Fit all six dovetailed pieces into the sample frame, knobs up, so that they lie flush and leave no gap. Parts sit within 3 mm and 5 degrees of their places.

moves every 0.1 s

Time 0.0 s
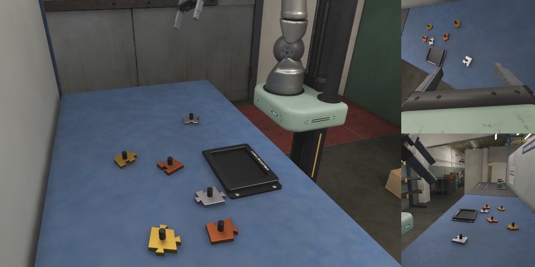C528 R486550558478574436437539567110e578479563

hold
B500505500
B500518500
B500534500
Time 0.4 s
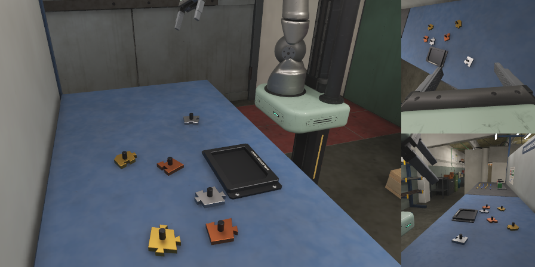C528 R487550554478574436437540567110e579479560

B500546500
B501550500
B501548500
B500539500
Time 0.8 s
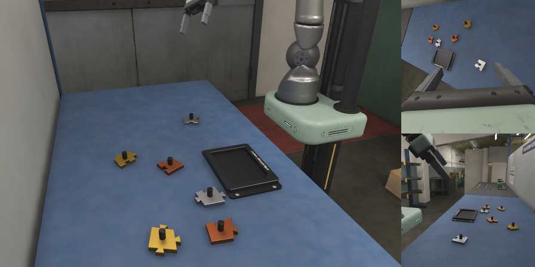C528 R494550533478574436437539567110e585479540

B500525500
hold
hold
hold
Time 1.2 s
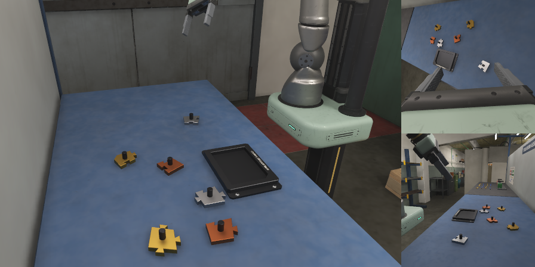C528 R495550529478574436437539567110e588479534

hold
hold
hold
R500501500
R498505499
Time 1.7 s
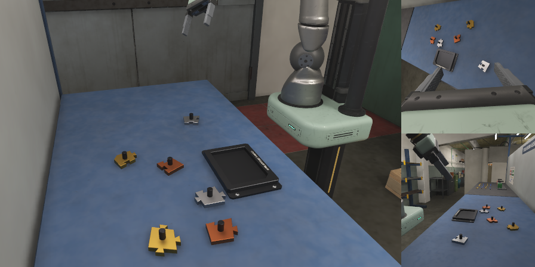C528 R495551529478574436437539567110e587479534

R494516499502499501500
R489530498503497503500
R486542496504496504500
R487552495505495505500e474504513
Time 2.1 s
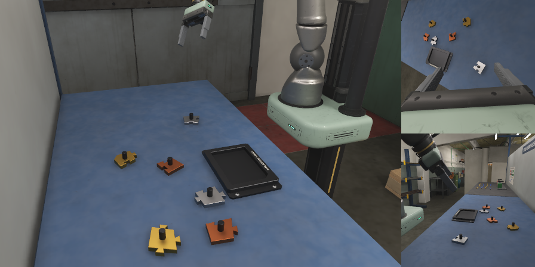C528 R491563528478576438433534566110e581480536

R489559494506494506500e473506519
R493563495507493507500e472509523
R498562491507491508500e472511526
R503557490506491508500e475512530
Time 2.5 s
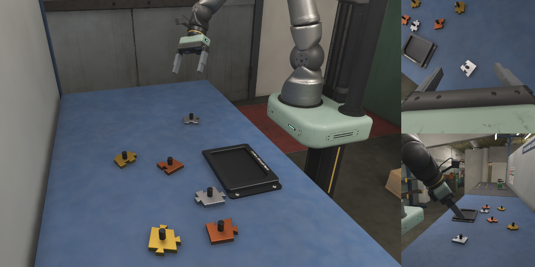C528 R488590525477579443423521560110e568483546

R507550489506491508500e480513532
R509541488505492508500e485513532
R509531489505493508500e490512529
R508522491504493507500e494511525
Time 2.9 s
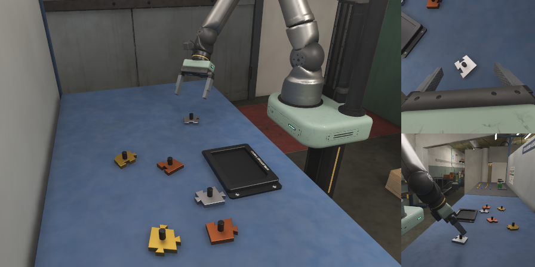C528 R491608520475580446414507551110e560489560

R507514493503494506500e496509519
R505508495502497504500e498505513
Re499503506
hold
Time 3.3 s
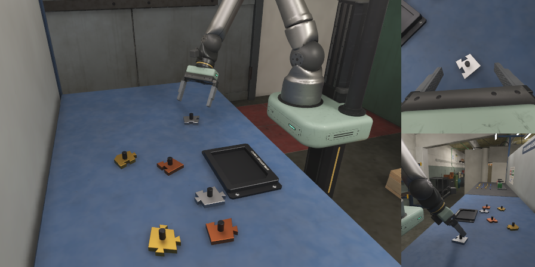C528 R493613518473580447411500546110e559492566

hold
R500500500
hold
R500501499500500500460
R500503499500500500460
R500506497500500500460
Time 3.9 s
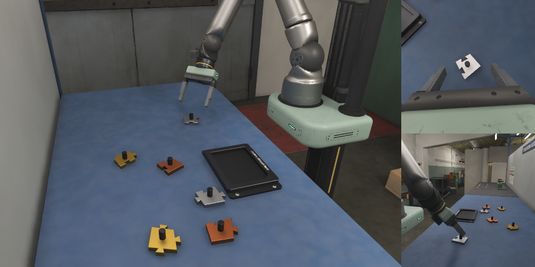C528 R493613517473580447411500546080e559492567

R500510495500500500460
R499513492500500500463
R497515490
R496515490
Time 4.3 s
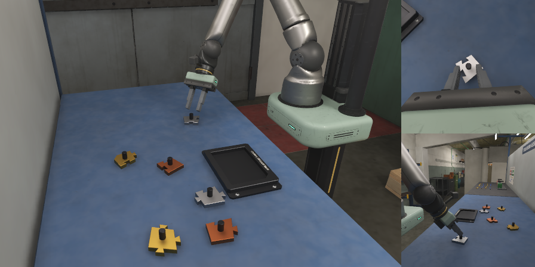C528 R493619514473580447411500546033e553497571

R496513492
R496510494
R497507496
R499503498
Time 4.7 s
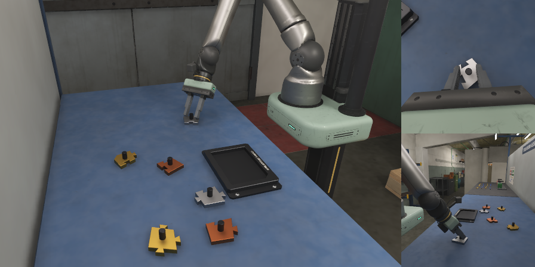C528 R491623511473580447411500546033e548502575

R500501499
hold
hold
R500499500500500500467
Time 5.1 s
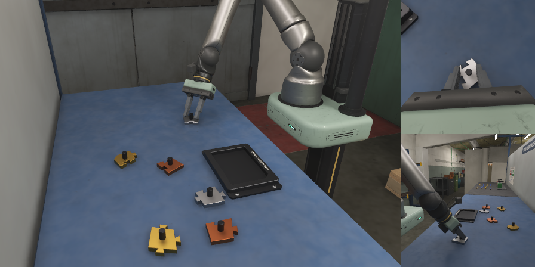C528 R491624511472580447411500546033e547503575

hold
R500500500
hold
hold
hold
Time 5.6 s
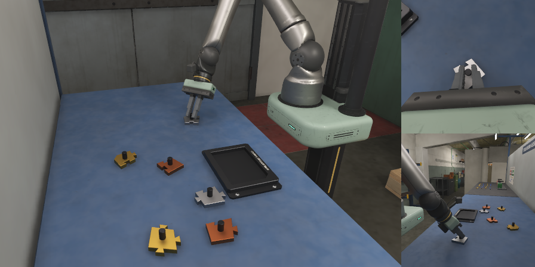C528 R491623511473580447411500546013e548502575

R500496500
R500490500
R501481499
R502474496500499500500
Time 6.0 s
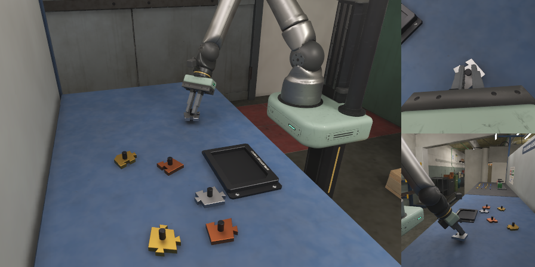C528 R491618511473581447411500546013e551498570

R504474488
R507478479500498500500
R512487468499497500500
R516494460499497500500
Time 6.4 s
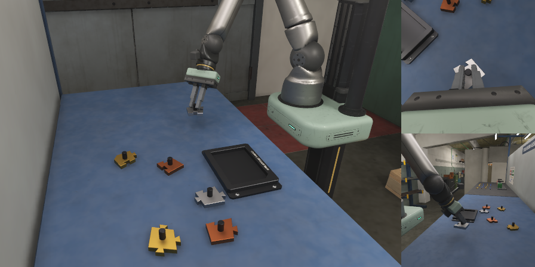C528 R496610499475580446410500543013e557490560

R517498456500497500500
R518499454500496500500
R518499453500496500500
R517499454500496500500
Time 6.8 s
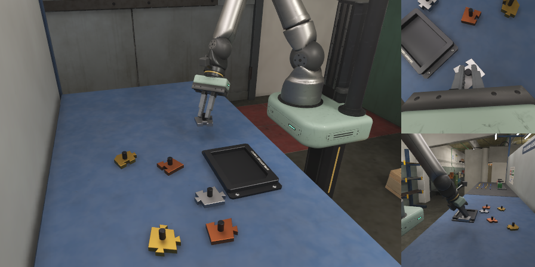C528 R503610479478581445407500538013e552491556

R518499454500496500500
R518499454499496500500
R518499454499496500500e475513491
R517499456500497500500e477511483
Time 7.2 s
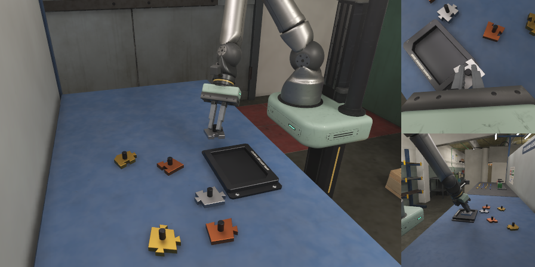C528 R511610459481581444405500532013e542496552

R515501461500497500500e479511482
R512504470e479514486
R507507481499498500500e477518495
R504511490e477520502
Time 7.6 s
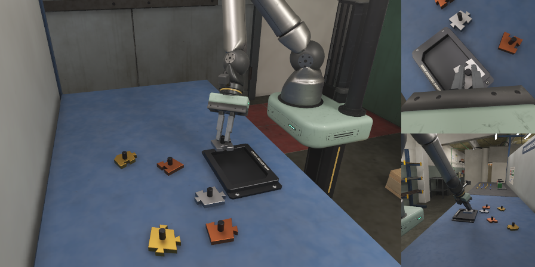C528 R516613447483580443404500529013e533502546

R502513497
R501513499
R501509500
R500505501
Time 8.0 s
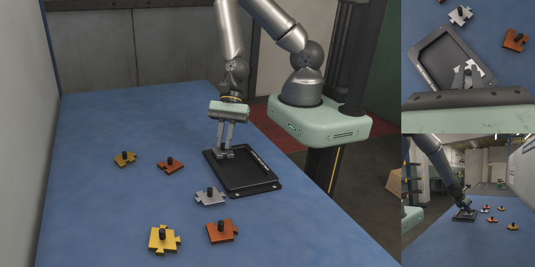C528 R516618446483580443404500529013e525510547

R500502501
hold
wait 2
R500500500
R500501501500501500500
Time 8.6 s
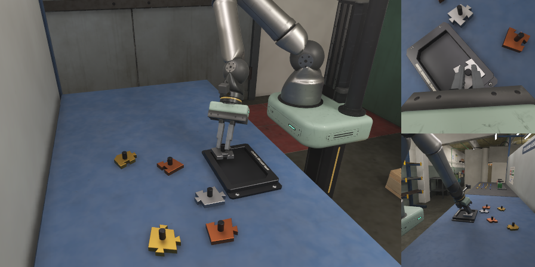C528 R516618447483580443404500529013e524511548

R500502501
R500502500
R500504500
R500505500
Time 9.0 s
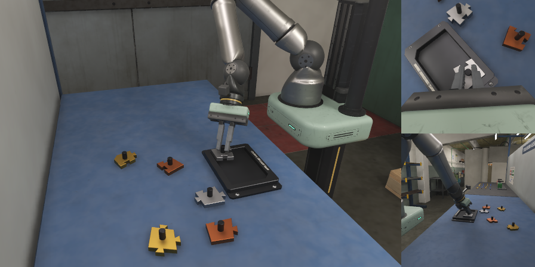C528 R516620447482580443405500530013e522513548

R500505500
R500505500
R500504500
R500502500
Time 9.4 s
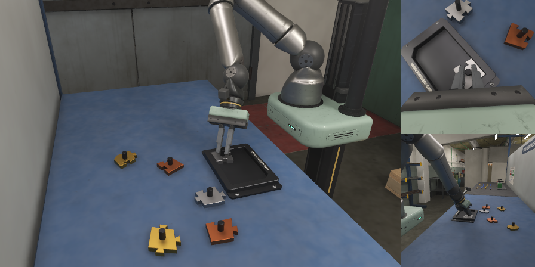C528 R516622447482580443405500530013e520516549

hold
hold
R500502500500500500520
hold
R500501500
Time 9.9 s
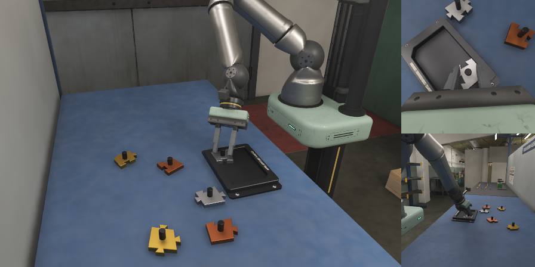C528 R516622447482580443405500530033e519517549

hold
R501498502
R501494504
R502488507
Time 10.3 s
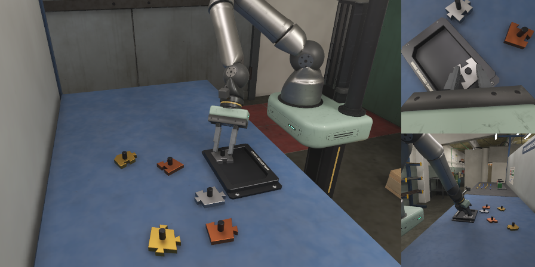C528 R516621448482580443405500530033e521515549

R503482511
R501481506
R496485493499501500500
R490492477499503500500
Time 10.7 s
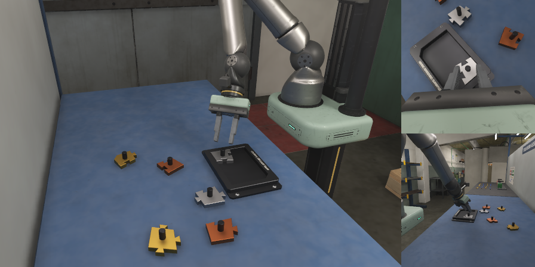C528 R517614450482580443405500530033e529506549

R485497464498504501500
R481499456498504501500e479517471
R479499453498504501500
R480498452498504501500
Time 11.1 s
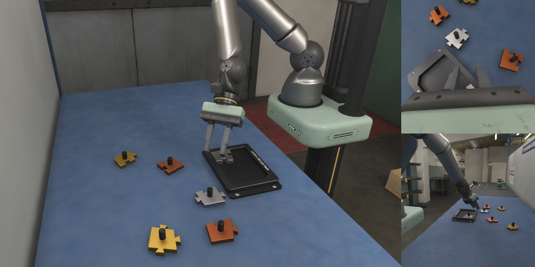C528 R509613431477578442407500536033e522511536

R480499452498505501500
R479499452497505501500
R479499452497505502500e488521466
R479498452498504502500e490521465
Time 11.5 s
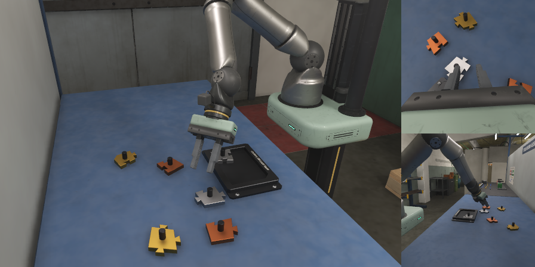C528 R500612409472576441410500543033e517518520

R479499452498504502500
R478500452497505502500
R478501451497505501500
R479503456498504501500
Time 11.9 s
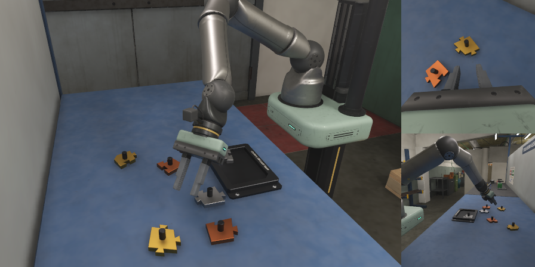C528 R491612388467573440413501549033e515528503

R482506463499503502500
R487507474
R492505485499501501500
R496503494
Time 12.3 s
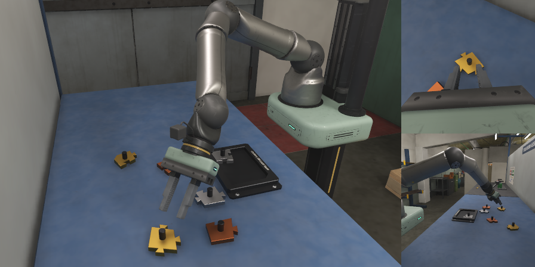C528 R485615376465572441414500551033e515536493

hold
hold
hold
R499500500
hold
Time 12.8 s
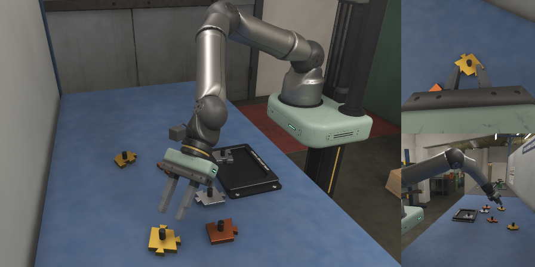C528 R485615375464572440414500551033e515537492

R498503497
R496507494
R494512491
R493513490
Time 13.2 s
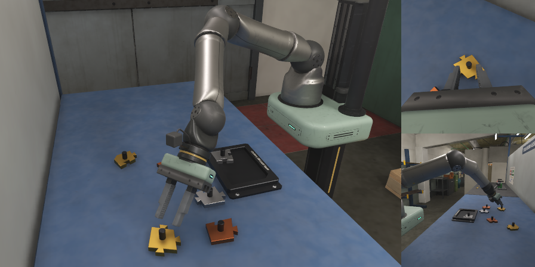C528 R483618373464572441414500551033e515540490

R494512490
R495510491
R496508494
R497504497
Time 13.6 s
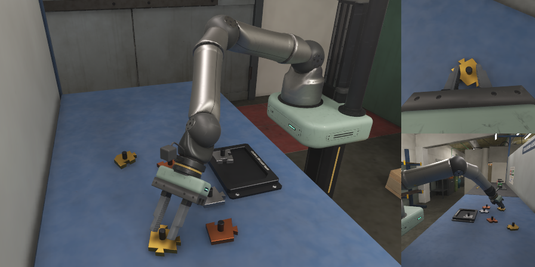C528 R481623369464572441414500551033e515545486

hold
hold
R500501500500500500467
hold
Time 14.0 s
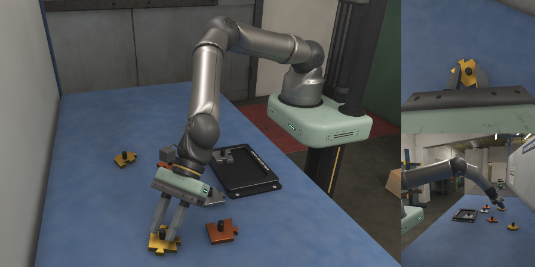C528 R481623369464572441414500552014e515546486

hold
hold
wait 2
R500495500
R501490500
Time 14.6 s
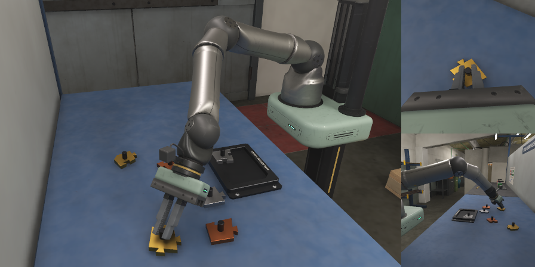C528 R481622369464572441414500551013e515545486

R501480501
R502473504
R507471512500498500500
R513477521500497500500e498477525
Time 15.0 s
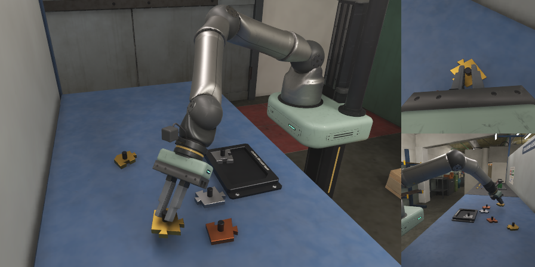C528 R483612372465572440413500550013e515539490

R520485532499496500500
R525493540500494500500
R528497545500493500500
R529500547500494500500e501477540
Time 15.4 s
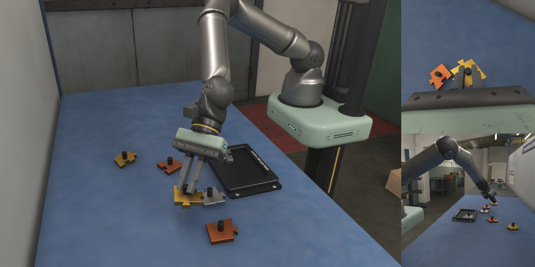C528 R494609390470572437409500542013e515526505

R530500548500494500500e501481541
R530500548500493499500e502484542
R530500547500493499500
R529500547500494500500
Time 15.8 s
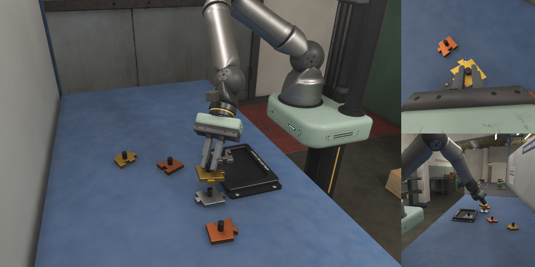C528 R507609411476572435406500534013e516519524

R530500547500494500500
R529500546500494500500
R525502540500494499500
R520505531500495499500
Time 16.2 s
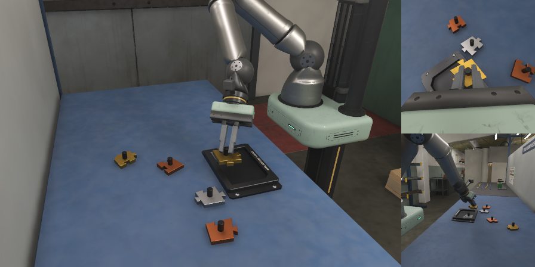C528 R518610430482572433403500525013e518516541

R512509519
R506512510500499500500
R503514504500499500500
R501513502
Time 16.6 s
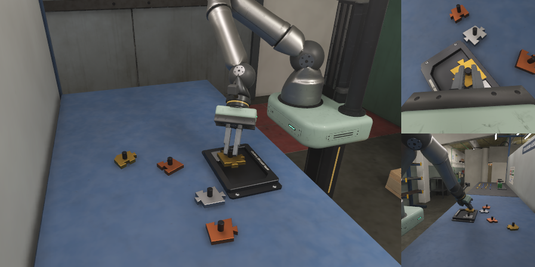C528 R521616434484572433403500524013e515521546

R500509501
R500505501
R501502500
hold
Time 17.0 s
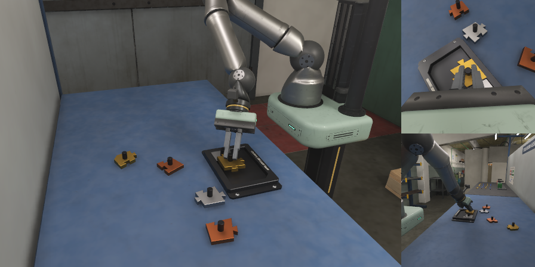C528 R521618434484572433403500524013e513525546

R500499500
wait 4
R499500501
R499502501
R500503500
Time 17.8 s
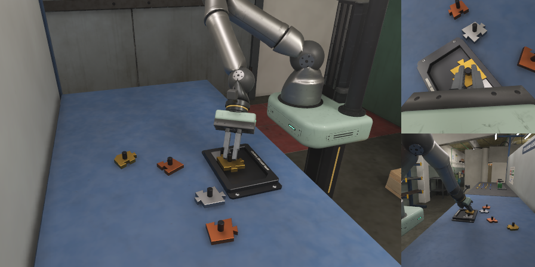C528 R520619434484572433403500524013e513526547

R500504500
R500504500
R500505501
R500505501
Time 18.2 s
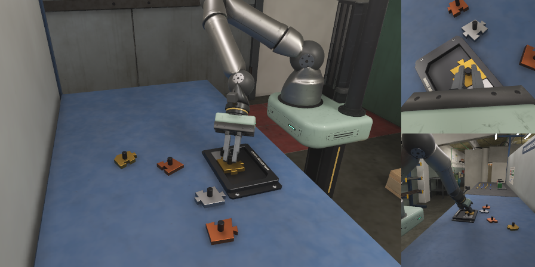C528 R520621434484572433403500524013e511528546

R500503500
R501502500
hold
hold
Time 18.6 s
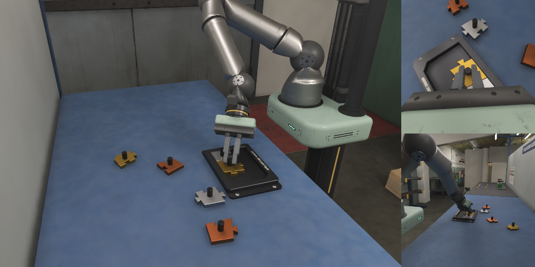C528 R520622434483572433403500524013e510530546

R500500500
hold
R500501500500500500520
hold
hold
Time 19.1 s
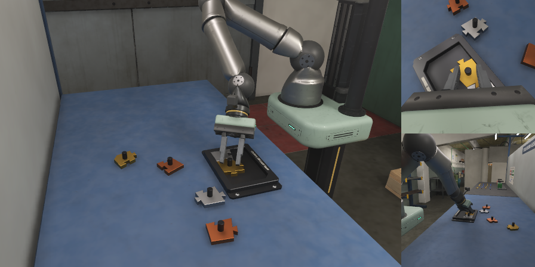C528 R520622434484572433403500523033e510530546

hold
R500499500
R501496503
R502492507
R502487513
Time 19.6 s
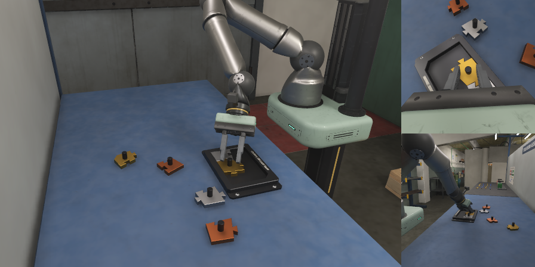C528 R521620435484572433403500523033e512528548

R499483517500499500500
R490484516500495500500
R480489512501492499500
R467494508502488499500
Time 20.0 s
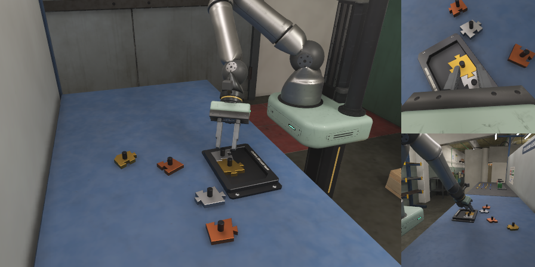C528 R516614442488573432401500517033e521515552

R456496506502485500500
R449495505501484500500
R449495506501483500500
R451498506502483500500
